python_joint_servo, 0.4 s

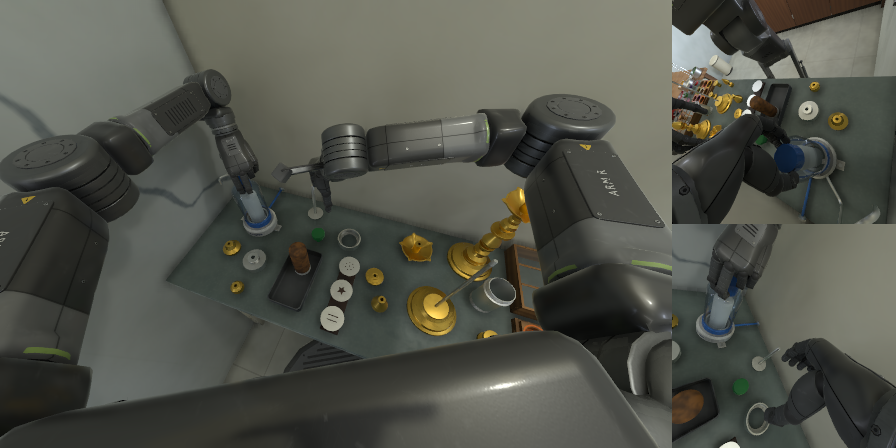R joints 91 29 -95 115 -128 77 -99, 452 -34 230, 0 0 -100, 98 19 0, 76, tips 15 1 124, 21 92 126, 4 92 126, -13 93 121, -28 93 108. L joints 88 17 -92 42 107 -103 -133, 556 181 204, 22 8 -97, 91 33 23, 42, tips 14 -17 125, 24 -75 125, 6 -74 125, -10 -43 56, -22 -42 51. Torso joints 388. Base. Head -8 55. Camera 66 -12 649, 57 -8 -82, -15 -99 0
right.servo_j([1.587, 0.512, -1.662, 2.005, -2.234, 1.349, -1.735])
right.gripper.move(0.076)
right.move_thumb(0.015, 0.001, 0.124)
right.move_index(0.021, 0.092, 0.126)
right.move_middle(0.004, 0.092, 0.126)
right.move_ring(-0.013, 0.093, 0.121)
right.move_little(-0.028, 0.093, 0.108)
left.servo_j([1.533, 0.290, -1.601, 0.728, 1.875, -1.803, -2.328])
left.gripper.move(0.042)
left.move_thumb(0.014, -0.017, 0.125)
left.move_index(0.024, -0.075, 0.125)
left.move_middle(0.006, -0.074, 0.125)
left.move_ring(-0.010, -0.043, 0.056)
left.move_little(-0.022, -0.042, 0.051)
torso.move(0.388)
base.move(0.000, 0.000, 0.000)
head.move(-0.148, 0.956)

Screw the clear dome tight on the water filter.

right.servo_j([1.589, 0.512, -1.661, 2.006, -2.232, 1.350, -1.736])
right.move_index(0.021, 0.093, 0.126)
right.move_middle(0.004, 0.093, 0.126)
right.move_ring(-0.013, 0.092, 0.122)
right.move_little(-0.028, 0.095, 0.108)
left.servo_j([1.521, 0.487, -1.567, 0.982, 1.954, -1.439, -1.374])
left.gripper.move(0.049)
left.move_thumb(0.015, -0.014, 0.125)
left.move_index(0.024, -0.078, 0.125)
left.move_middle(0.006, -0.078, 0.125)
left.move_ring(-0.010, -0.041, 0.060)
left.move_little(-0.022, -0.041, 0.055)
head.move(-0.146, 0.955)
